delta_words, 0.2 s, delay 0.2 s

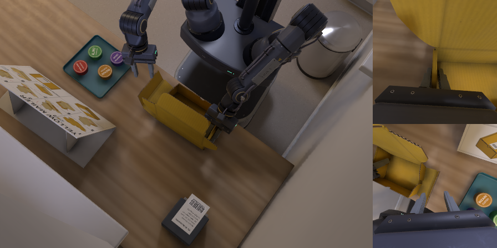R -78 1372 651, 12 94 -32, -98 16 11, 46. L 164 1486 449, -37 76 -54, -81 3 59, 17. Base. Camera 1513, 5 95 32, 100 -5 0

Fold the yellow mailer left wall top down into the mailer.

R left 42 down 29 away 16 cw 23 tipright 8 L left 2 down 7 near 3 tipnear 1 ccw 1
